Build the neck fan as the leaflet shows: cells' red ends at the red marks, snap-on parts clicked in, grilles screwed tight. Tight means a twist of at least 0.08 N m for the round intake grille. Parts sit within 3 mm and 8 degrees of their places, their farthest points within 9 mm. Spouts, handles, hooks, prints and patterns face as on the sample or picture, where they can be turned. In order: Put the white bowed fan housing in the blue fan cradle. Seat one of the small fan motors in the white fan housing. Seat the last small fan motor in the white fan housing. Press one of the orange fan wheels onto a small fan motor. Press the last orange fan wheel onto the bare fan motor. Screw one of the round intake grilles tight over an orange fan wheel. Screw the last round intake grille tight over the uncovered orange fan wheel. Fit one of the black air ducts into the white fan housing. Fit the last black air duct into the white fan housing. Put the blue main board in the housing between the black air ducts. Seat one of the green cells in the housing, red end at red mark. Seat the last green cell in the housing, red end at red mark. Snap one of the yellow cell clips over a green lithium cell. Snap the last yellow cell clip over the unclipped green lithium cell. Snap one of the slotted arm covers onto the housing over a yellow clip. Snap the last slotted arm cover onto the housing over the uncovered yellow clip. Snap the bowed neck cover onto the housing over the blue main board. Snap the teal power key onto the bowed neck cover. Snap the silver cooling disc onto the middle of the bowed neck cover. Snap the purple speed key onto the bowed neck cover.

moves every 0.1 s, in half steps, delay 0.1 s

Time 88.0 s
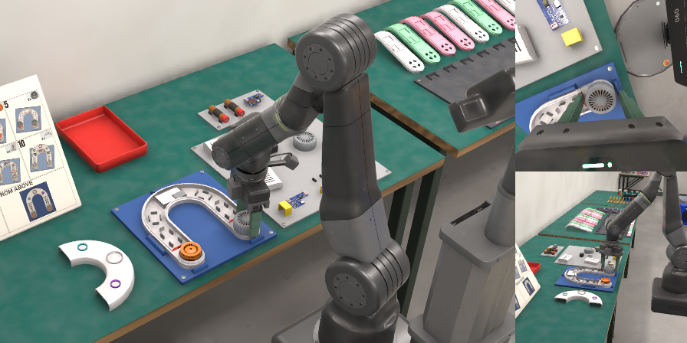C538 R512802594500600500544500410066e541667549

R500500500500392500500
R500500500500396500500
R502498500500418500500
R502498500500444500500
R502500498500472500500
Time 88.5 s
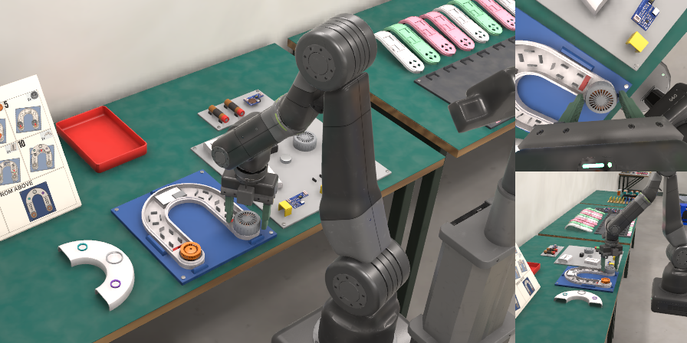C538 R511802594500600500598500482066e541667549

R500500498500490500500
hold
hold
R500498500500502500487
hold
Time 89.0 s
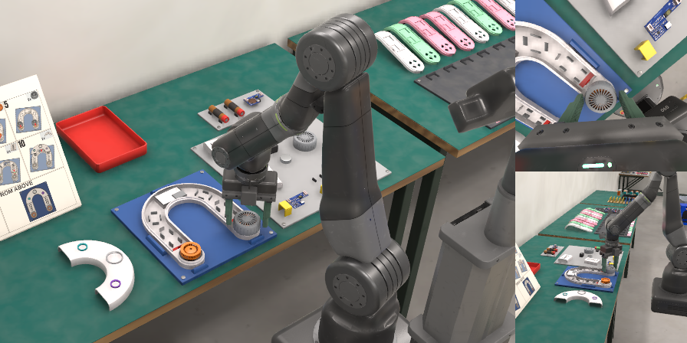C538 R511802594500600500600500496066e541667549

R502500500
R502500500
R502500500500502500500
R502500500500520500495
R502500500500540500500
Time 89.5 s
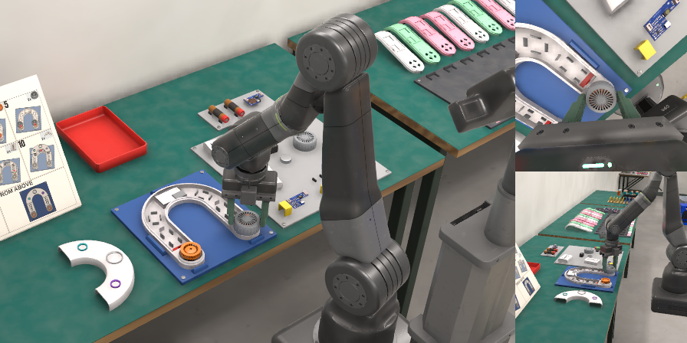C538 R511802594500600500600500493057e541667549

R502502500500562500500
R502502500500580500500
R502502500500590500500
R502502500500588500500
R502502500500576500500
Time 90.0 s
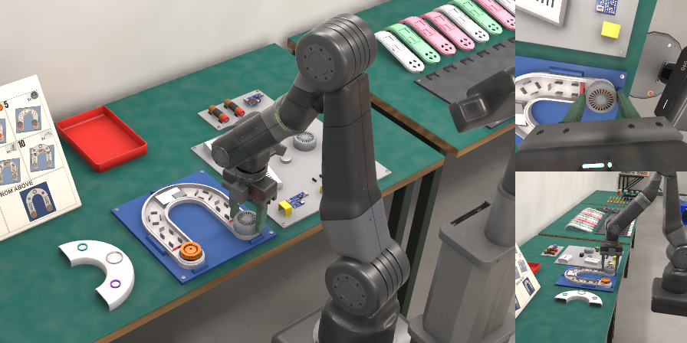C538 R511802594500600500574500432057e541667549

R502502500500562500500
R502504500500548500500
R502504500500538500500
R502502500500532500500
R500502500500526500500
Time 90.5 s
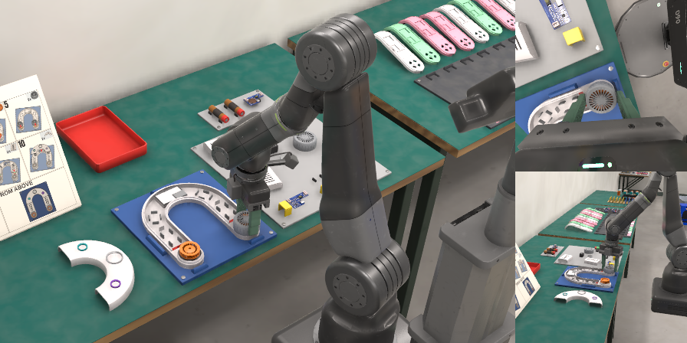C538 R512802594500600500535500406057e540668549

R500502502500518500500
hold
hold
R498502502502504502510
R498502502502504502509
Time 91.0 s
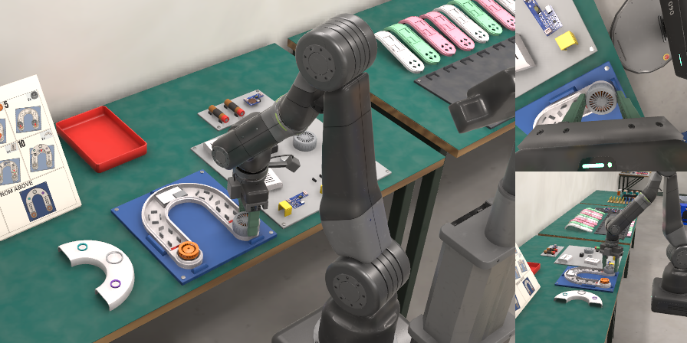C538 R512802593500600499527499404057e541668549

hold
hold
hold
hold
R500498500500502500500
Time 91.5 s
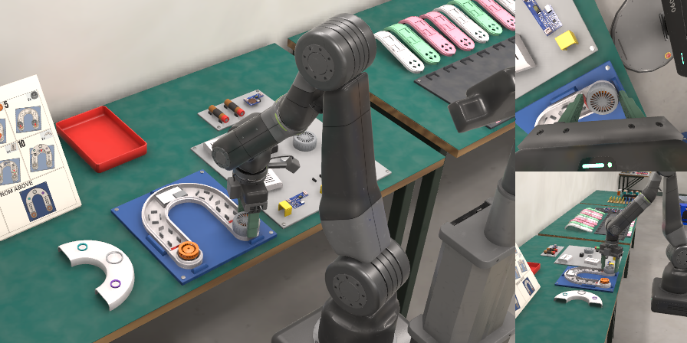C538 R511802594500600500526500403066e540668549

hold
hold
R502500500
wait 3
R500476498500500500504
R504456506500496500500
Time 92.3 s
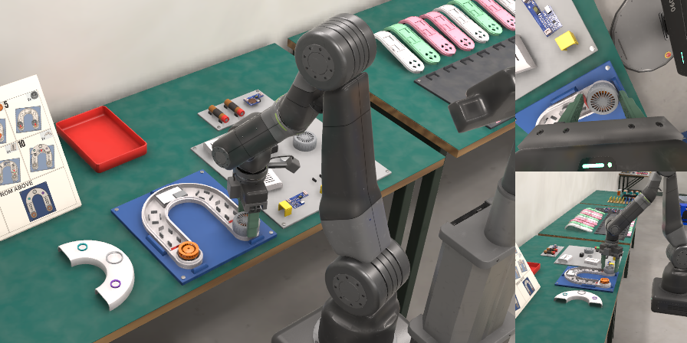C538 R512802594500600500525500403066e540668549

R520454540500482500500
R535468579500466500500
R545482603500450500500
R549492608500438500500
R550498612502432498500
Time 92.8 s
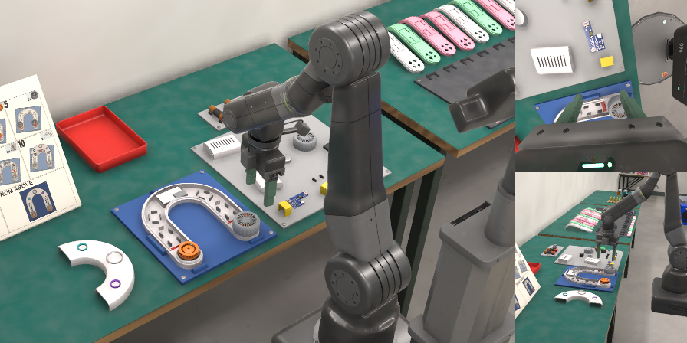C538 R519793611499600500552500415070e546667551

R550500614502430498500
R550500612502430500500
R550500612502432500500
R550500610502432498500
R550500610502432498500
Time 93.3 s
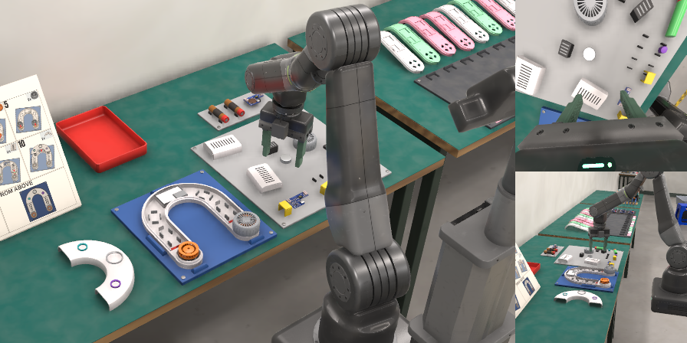C538 R532793642500600500593500463070e546673571

R550502610502432500500
R547504606500434500500
R542510593500446500500
R535514575502460500500
R522518548502478500500
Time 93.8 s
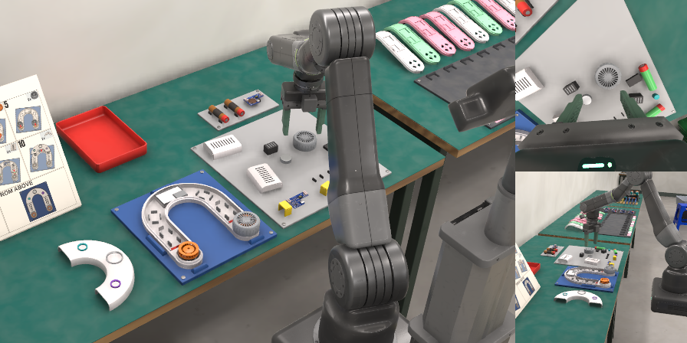C538 R544795670499600499598501519070e548684591

R512518525502492500500
R505512510
hold
hold
hold
hold
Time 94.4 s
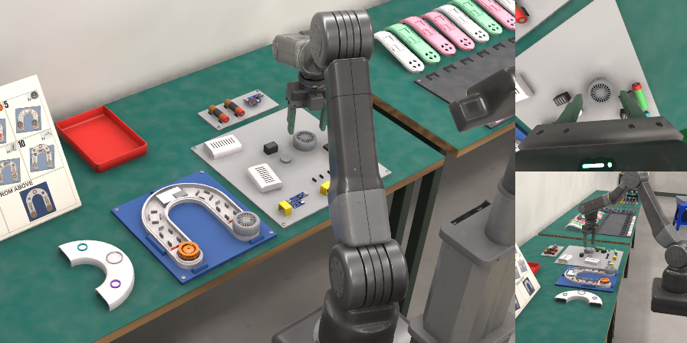C538 R547798676499600500597501525070e549689598

R498498496
R497498494
hold
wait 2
R500518498
R500538498
